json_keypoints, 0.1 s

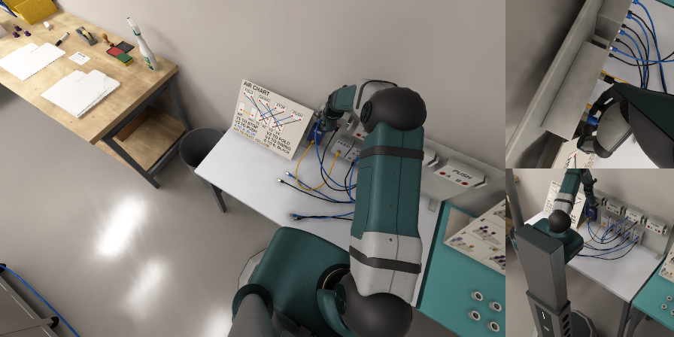R 673 263 1077, 36 64 -68, -11 -70 -71, 11, tips 15 29 106, 18 65 107, 6 45 65. Base. Camera -6 205 1846, 38 22 -90, 50 -86 0
{"arm": {"points": [629.8, 187.1, 1159.0, 675.0, 274.3, 1088.3, 671.5, 252.6, 1066.1], "thumb": [15.4, 28.6, 106.0], "index": [17.5, 65.1, 107.4], "middle": [6.3, 44.6, 65.0]}, "base": [0.0, 0.0, 0.000]}

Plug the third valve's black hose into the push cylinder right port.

{"arm": {"points": [629.7, 187.1, 1158.9, 674.8, 275.1, 1088.9, 670.9, 251.6, 1065.0], "thumb": [17.0, 27.8, 106.4], "index": [17.0, 67.4, 107.7], "middle": [6.3, 44.7, 70.9]}, "base": [0.1, 0.0, 0.000]}
